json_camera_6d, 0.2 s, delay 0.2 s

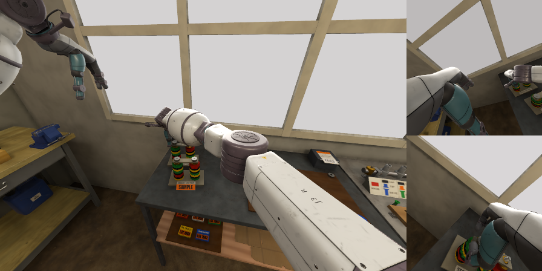R -195 46 921, 0 85 52, 4 -52 85, 19, tips 26 31 133, 25 86 135, 9 54 93. L -399 -167 530, 0 85 52, 7 52 -85, 119, tips 22 14 152, 30 -130 154, 6 -130 154. Base. Camera 662, 0 -86 -52
{"right": {"position": [-0.195, 0.046, 0.921], "rotation": [-0.999, -0.024, 0.034, 0.042, -0.519, 0.854], "gripper": 0.019, "thumb": [0.026, 0.031, 0.133], "index": [0.025, 0.086, 0.135], "middle": [0.009, 0.054, 0.093]}, "left": {"position": [-0.399, -0.167, 0.530], "rotation": [0.998, -0.036, 0.060, 0.070, 0.518, -0.852], "gripper": 0.119, "thumb": [0.022, 0.014, 0.152], "index": [0.030, -0.130, 0.154], "middle": [0.006, -0.130, 0.154]}, "base": [0.000, 0.000, 0.000]}

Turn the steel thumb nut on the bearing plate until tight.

{"right": {"position": [-0.173, 0.052, 0.910], "rotation": [-0.999, -0.025, 0.034, 0.042, -0.521, 0.853], "gripper": 0.019, "thumb": [0.024, 0.031, 0.134], "index": [0.025, 0.086, 0.135], "middle": [0.009, 0.055, 0.092]}, "left": {"position": [-0.396, -0.168, 0.529], "rotation": [0.998, -0.034, 0.061, 0.070, 0.519, -0.852], "gripper": 0.119, "thumb": [0.022, 0.014, 0.152], "index": [0.030, -0.130, 0.154], "middle": [0.006, -0.130, 0.154]}, "base": [0.000, 0.000, 0.000]}
